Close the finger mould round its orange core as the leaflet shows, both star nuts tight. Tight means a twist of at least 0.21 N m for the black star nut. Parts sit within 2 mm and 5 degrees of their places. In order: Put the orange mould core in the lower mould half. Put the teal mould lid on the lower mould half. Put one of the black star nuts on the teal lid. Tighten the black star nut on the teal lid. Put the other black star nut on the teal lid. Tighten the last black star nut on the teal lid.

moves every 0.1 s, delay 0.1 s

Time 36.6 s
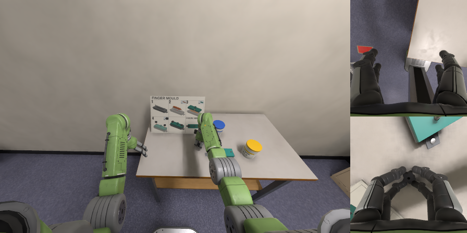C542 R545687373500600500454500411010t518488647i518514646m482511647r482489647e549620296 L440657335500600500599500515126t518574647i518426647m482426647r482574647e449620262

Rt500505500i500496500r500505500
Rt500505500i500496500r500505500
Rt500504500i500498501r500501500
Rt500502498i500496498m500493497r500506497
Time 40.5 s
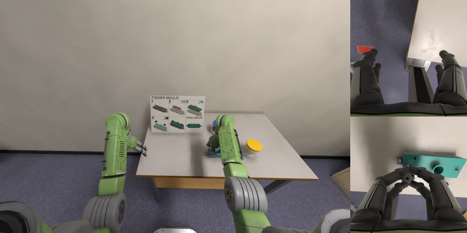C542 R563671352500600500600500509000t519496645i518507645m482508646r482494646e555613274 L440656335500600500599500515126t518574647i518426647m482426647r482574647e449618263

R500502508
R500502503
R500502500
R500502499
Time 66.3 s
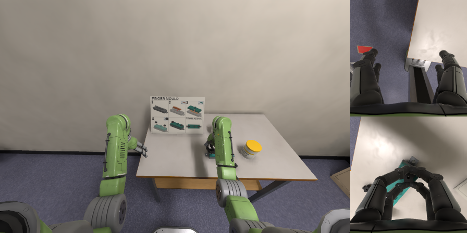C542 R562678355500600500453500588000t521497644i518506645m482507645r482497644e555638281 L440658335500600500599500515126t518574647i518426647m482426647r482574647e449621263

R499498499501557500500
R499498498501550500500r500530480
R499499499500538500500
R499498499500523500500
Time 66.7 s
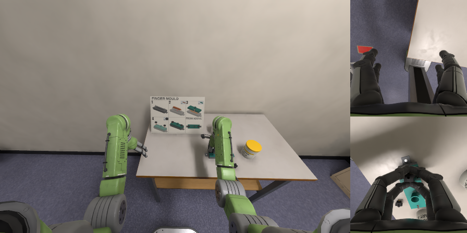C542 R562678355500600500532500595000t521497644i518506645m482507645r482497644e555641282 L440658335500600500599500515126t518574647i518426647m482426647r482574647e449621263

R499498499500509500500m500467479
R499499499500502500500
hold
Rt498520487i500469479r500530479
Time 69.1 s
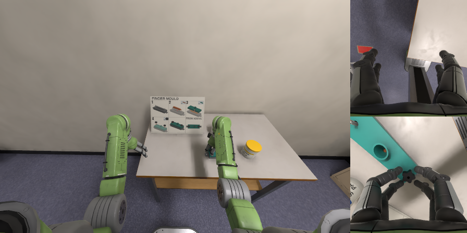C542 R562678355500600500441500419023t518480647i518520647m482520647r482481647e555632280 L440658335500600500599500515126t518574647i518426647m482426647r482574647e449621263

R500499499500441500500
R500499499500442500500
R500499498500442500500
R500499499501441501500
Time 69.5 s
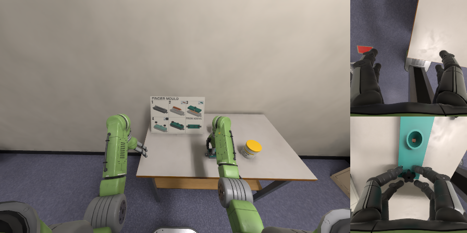C542 R562678355500600499525499403023t518480647i518520647m482520647r482481647e555629279 L440658335500600500599500515126t518574647i518426647m482426647r482574647e449621263

R500499499500441501500
R500500499500442500500
R500499499501450500500
R500499499501462500500
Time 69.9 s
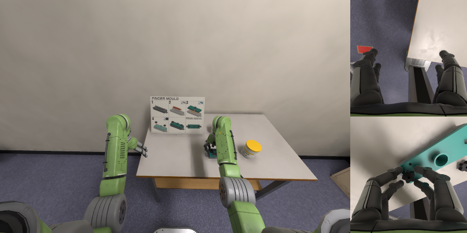C542 R562678355500600500590500457023t518480647i518520647m482520647r482481647e555625279 L440658335500600500599500515126t518574647i518426647m482426647r482574647e449621263

R500499499500477500500
R500499499500490500500
hold
hold
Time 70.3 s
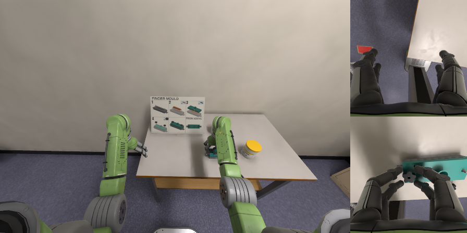C542 R562678355500600500600500494023t518480647i518520647m482520647r482481647e555624278 L440658335500600500599500515126t518574647i518426647m482426647r482574647e449621263

R500499499500502500500t500503500i500497500m500496500r500505500
R500499499500503500500t500505500i500495500m500495500r500506500
R500499499500504500500m500494500r500506500
R500500499500507500500t500505500i500495500m500494500r500506499
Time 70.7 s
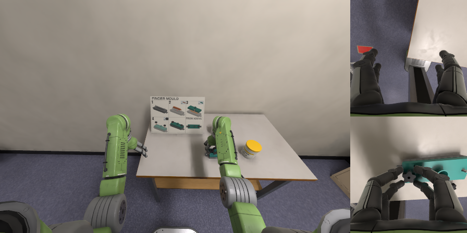C542 R562678355500600500600500492019t518483647i518518647m482517647r482484647e555624278 L440658335500600500599500515126t518574647i518426647m482426647r482574647e449621263

R500500499500516500500t500505500i500495500m500494500r500506500e500495500 Le500501501
R500499499500526500500t500505500i500495500m500499499r500501499
R500499499500539500500t500505500i500495500m500500499
R500500499500551500500t500505500i500495500
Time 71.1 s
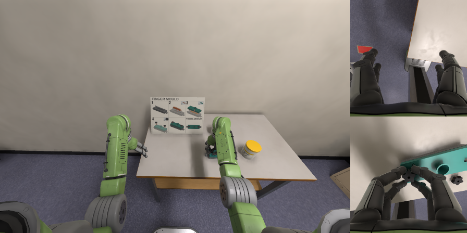C542 R562679355500600500595500469007t518489647i518512647m482513647r482488647e555624278 L440659335500600500599500515126t518574647i518426647m482426647r482574647e449622263

R501500499500557500500t501500500i500495500
R501500498500558500500i500494499
R500499498500557500500t500511495i500488494m500487495r500512495
R499499498500557500500t500521490i500477486m500474487r500525487
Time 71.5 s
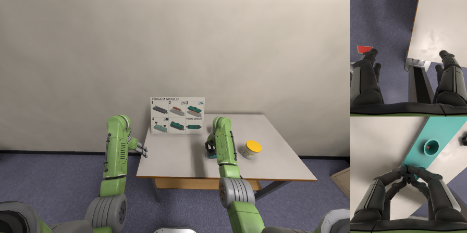C542 R562679355500600500544500410001t519489647i518506646m482514646r482488646e555627278 L440659335500600500599500515126t518574647i518426647m482426647r482574647e449622262

R498499498500558500500t500526485i500470478m500465479r500534479
R498499499500558500500m500468480r500529482
R498498500500558500500
R499498500500558500500m500471481
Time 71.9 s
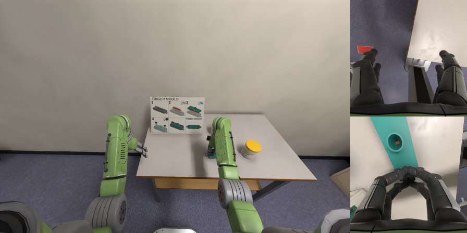C542 R562679355500600500461500408000t519494645i518504645m482507645r482494644e555631279 L440659335500600500599500515126t518574647i518426647m482426647r482574647e449622263

R500498500500558500500
R500498500500557500500
R500498500500557500500
R500498500500558500500
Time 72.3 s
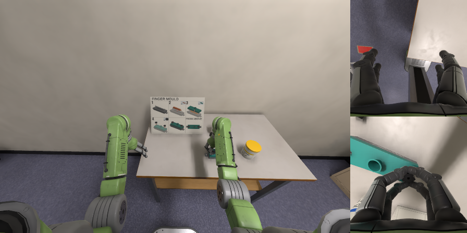C542 R562679355500600500405500470000t519494645i518504645m482506644r482494644e555634280 L440659335500600500599500515126t518574647i518426647m482426647r482574647e449622263

R500498499500558500500
R500498499500558500500
R500498499500558500500
R500498499500558500500
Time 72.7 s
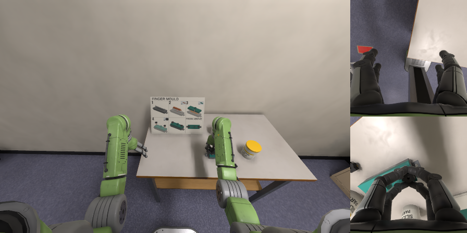C542 R562679355500600500415500553000t519494645i518504645m482506644r482494644e555637280 L440659335500600500599500515126t518574647i518426647m482426647r482574647e449622263

R500498499500557500500
R500498499501557500500
R500498499501558500500
R500498499500556500500
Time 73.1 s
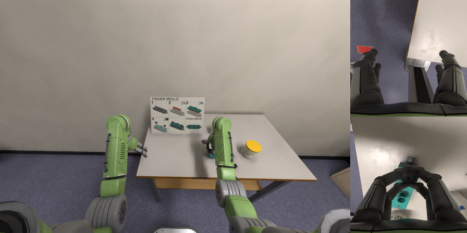C542 R562679355500600500484500599000t519494645i518504645m482506644r482494644e555640281 L440659335500600500599500515126t518574647i518426647m482426647r482574647e449622262

R500498499500545500500
R500498498500532500500
R500498498500517500500t499520489i500473483m500476485r500525485
R500498499500506500500t499515492i500479488m500482490r500519490
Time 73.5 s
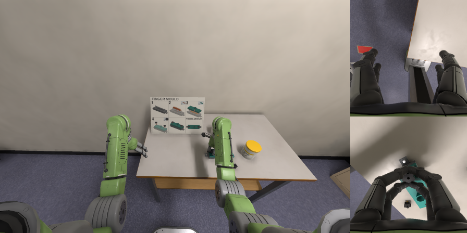C542 R562679355500600500550500587000t519494645i518504645m482506644r482494644e555641282 L440659335500600500599500515126t518574647i518426647m482426647r482574647e449622262

hold
hold
Rm500481489
hold
R500498498
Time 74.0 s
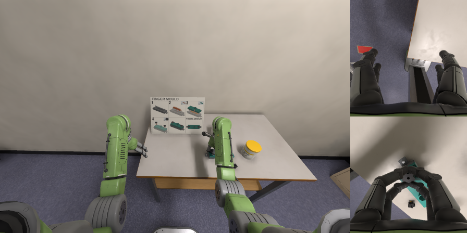C542 R562679355500600500554500584000t519494645i518504645m482507644r482494644e555641282 L440659335500600500599500515126t518574647i518426647m482426647r482574647e449622262

hold
Rt500517491i500477486m500479488r500521488
Rt500516491i500479487m500481489r500519489
hold
Rt499518490i500476485m500478487r500523487
R500497499500499500500t499515492i500479487m500481489r500520489
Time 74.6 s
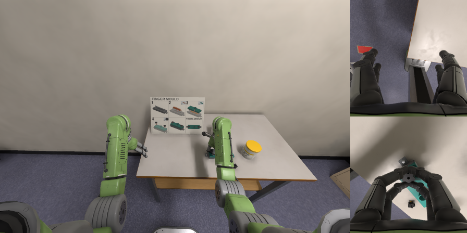C542 R562679355500600500554500584000t519494645i518504645m482507644r482494644e555641282 L440659335500600500599500515126t518574647i518426647m482426647r482574647e449622262

R500497499500497500500t499504497i500492495m500493496r500507496
R500497499501493500500t499491500i500508500m500507501r500493501
R500498499501488500500t499487501i500514501m500512502r500488502
R501498498500477500500t499487501i500516502m500514502r500487502
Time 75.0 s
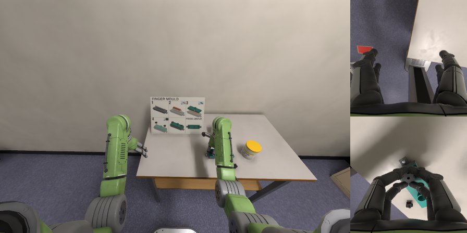C542 R562679355500600500547500588000t519491645i518507644m482509645r482490645e555641282 L440659335500600500599500515126t518574647i518426647m482426647r482574647e449622262

R501499498500460500500t500490502i500515503m500509502r500490502
R500499499500449500500t500497501i500505501m500504501r500496501
R500500499500446500500r500500501
R500500499500446500500t500502500i500498500m500499500r500502500
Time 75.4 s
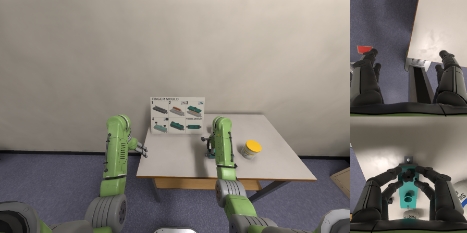C542 R562679355500600500488500599026t518479647i518522647m482520647r482479647e555640282 L440659335500600500599500515126t518574647i518426647m482426647r482574647e449622263

R500499499500446500500i500498500
R500499499500446500500
R500499499500446500500
R500499498500446500500
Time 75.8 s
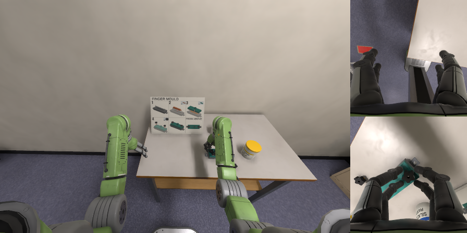C542 R562679355500600500420500560023t518481647i518520647m482519647r482481647e555638281 L440659335500600500599500515126t518574647i518426647m482426647r482574647e449622263

R500499499500446500500
R500500499500446500500
R500499499501446500500
R500499499501446500500
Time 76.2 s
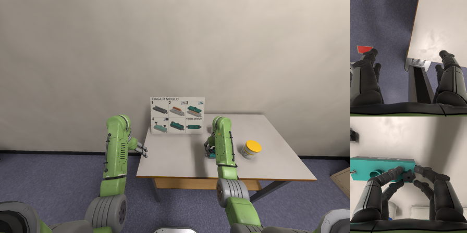C542 R562679355500600499401500484022t518481647i518519647m482519647r482481647e555635281 L440659335500600500599500515126t518574647i518426647m482426647r482574647e449622263

R500499499500445500500
R500499499500445500500
R500499499500446500500
R500499499501446500500
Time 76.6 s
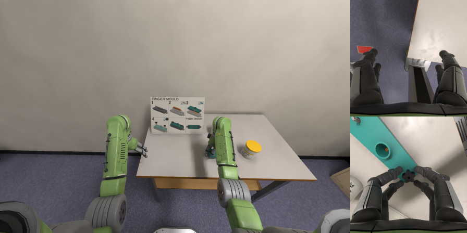C542 R562679355500600500445499417022t518481647i518519647m482519647r482481647e555633280 L440659335500600500599500515126t518574647i518426647m482426647r482574647e449622263

R500500499501446500500
R500499499500446500500
R500499498500446500500
R500499498501446500500
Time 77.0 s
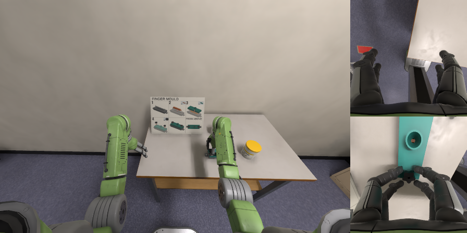C542 R562679355500600500522500402022t518481647i518519647m482519647r482481647e555630279 L440659335500600500599500515126t518574647i518426647m482426647r482574647e449622263

R500499499501446500500
R500499499500446500500
R500499499500446500500
R500499499500451500500
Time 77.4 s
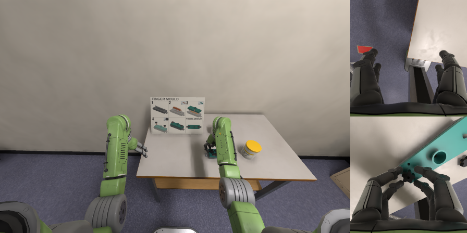C542 R562679355500600500586500449022t518481647i518519647m482519647r482481647e555627279 L440659335500600500599500515126t518574647i518426647m482426647r482574647e449622263

R500499499500462500500
R500500499500476500500
R500499499501489500500
hold
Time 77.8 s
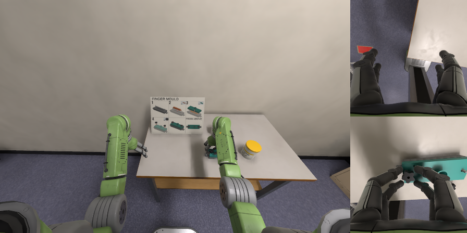C542 R562679355500600500600500495022t518481647i518519647m482519647r482481647e555624278 L440659335500600500599500515126t518574647i518426647m482426647r482574647e449622263

R500499499
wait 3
R500500499
hold
hold
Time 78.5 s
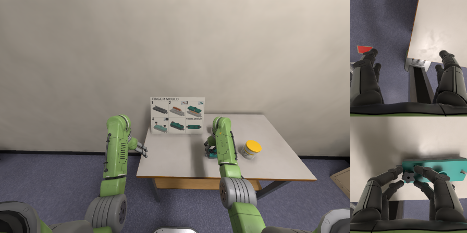C542 R562679355500600500600500496022t518481647i518519647m482519647r482481647e555625278 L440659335500600500599500515126t518574647i518426647m482426647r482574647e449622263

hold
R500499499500501500500t500506500i500495500m500495500r500505500
R500500499500503500500
R500500499500505500500t500506500i500495500m500495500r500505500
R500499499500507500500t500506500i500494500m500494500r500506500
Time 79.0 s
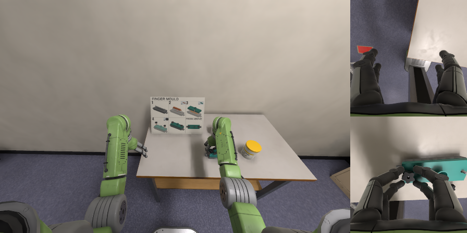C542 R562679355500600500600500494015t518485647i518516647m482516647r482484647e555625278 L440659335500600500599500515126t518574647i518426647m482426647r482574647e449622263

R500499499500515500500t500501500i500495500m500495500r500506500
R500499499500525500500i500494500m500494500r500506500
R500499499500540500500i500494500m500494500r500506500
R500500498500552500500i500494500m500499500r500506500
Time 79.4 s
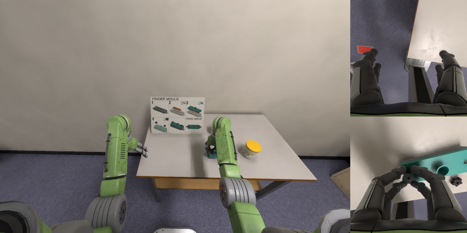C542 R562679355500600500596500471008t518487647i518511647m482511647r482490647e555626278 L440659335500600500599500515126t518574647i518426647m482426647r482574647e449622263

R499500498500557500500t500502499i500497499m500496498r500502499
R499500499500557500500t500512495i500485492m500483491r500515492
R499500499500557500500t500520490i500473483m500470483r500527483
R499499500500558500500t500523486i500466476m500463475r500534476
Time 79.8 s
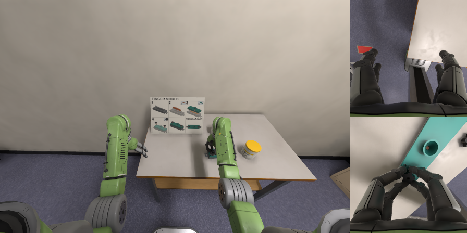C542 R562679355500600500546500411001t518491646i518507647m482510647r482493647e555629279 L440659335500600500599500515126t518574647i518426647m482426647r482574647e449622263

R499498501500558500500t500519489i500468478m500464477
R499498501500558500500r500531479
R500497501501558500500
R500497501501558499500
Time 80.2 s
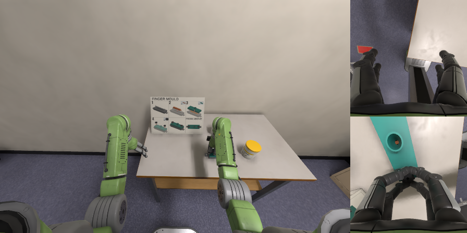C542 R562680355500600499462499408000t519496643i518505645m482508646r482497644e555632280 L440659335500600500599500515126t518574647i518426647m482426647r482574647e449622263

R501498501500558499500m500466478
R501498501500557500500
R502498501501557500500
R502498501501558500500
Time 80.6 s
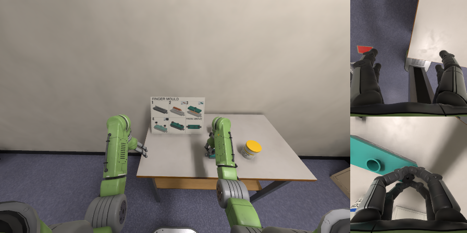C542 R562680355500600499405500468000t519496644i518506645m482507646r482497644e555635280 L440659335500600500599500515126t518574647i518426647m482426647r482574647e449622263

R502498500500558500500
R502498500500558500500
R502498499500558499500
R502498499501558499500
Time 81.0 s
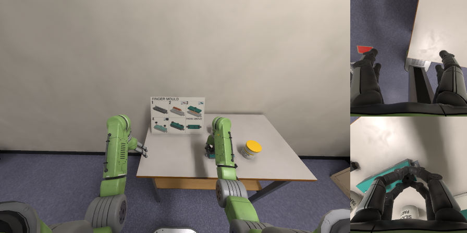C542 R562680355499600499414500551000t519496644i518506645m482507646r482497644e555638281 L440659335500600500599500515126t518574647i518426647m482426647r482574647e449622263

R502498498501558500500
R502498498500558500500
R501498498500558500500
R501498498500556500500
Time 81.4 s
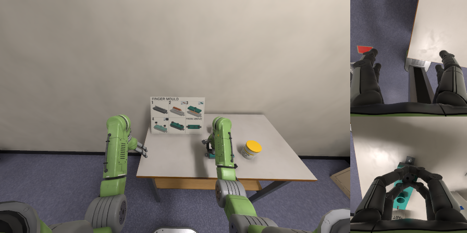C542 R562679355500600500484500599000t519496644i518506645m482507646r482497644e555640281 L440659335500600500599500515126t518574647i518426647m482426647r482574647e449622262

R500498498500546500500
R500498498500532499500
R500498498500517499500
R499498498500506500500
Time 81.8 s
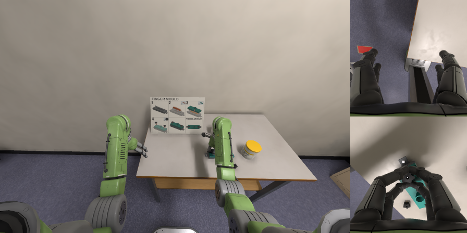C542 R562680355500600500549500587000t519496644i518506645m482507646r482497644e555642282 L440659335500600500599500515126t518574647i518426647m482426647r482574647e449622262

hold
hold
R500499498500500500500
hold
